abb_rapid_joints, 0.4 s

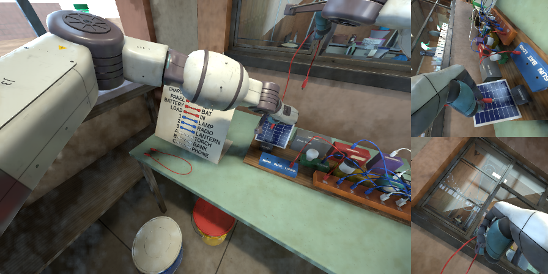R joints 138 53 -88 118 25 -88 80, 816 -248 530, 68 -25 -69, 65 -23 72, 0, tips 23 47 134, 28 63 136, 9 55 80. L joints 132 13 -112 94 47 -30 8, 819 -224 192, 71 0 -71, 1 100 0, 0, tips 21 -45 153, 25 -68 154, 8 -55 84. Torso joints 402. Base. Camera 231 12 581, 75 10 -66, 14 -99 0
T_ROB_R: MoveAbsJ [137.5,52.9,-87.8,118.1,24.6,-88.0,80.2], vmax, fine, tool0;
T_ROB_R: g_MoveTo 0.0;
T_ROB_R: Set_thumb [23.4,47.2,133.9];
T_ROB_R: Set_index [28.4,63.4,135.6];
T_ROB_R: Set_middle [8.8,55.4,79.7];
T_ROB_L: MoveAbsJ [131.8,13.4,-112.1,93.7,47.2,-29.8,8.3], vmax, fine, tool0;
T_ROB_L: g_MoveTo 0.0;
T_ROB_L: Set_thumb [21.4,-45.5,152.7];
T_ROB_L: Set_index [24.6,-68.1,154.4];
T_ROB_L: Set_middle [8.5,-54.8,83.7];
Set_torso [402.3];
Set_base [0.0,0.0,0.0];

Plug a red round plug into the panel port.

T_ROB_R: MoveAbsJ [134.4,53.6,-89.8,119.8,20.9,-87.7,83.3], vmax, fine, tool0;
T_ROB_R: Set_thumb [24.5,51.8,131.8];
T_ROB_R: Set_index [28.7,59.2,133.3];
T_ROB_R: Set_middle [8.8,55.2,80.3];
T_ROB_L: MoveAbsJ [125.6,14.9,-109.4,93.4,38.9,-29.1,11.6], vmax, fine, tool0;
T_ROB_L: g_MoveTo 0.6;
T_ROB_L: Set_thumb [21.9,-50.1,151.7];
T_ROB_L: Set_index [25.6,-64.3,153.4];
T_ROB_L: Set_middle [8.5,-54.7,81.5];
Set_torso [405.4];
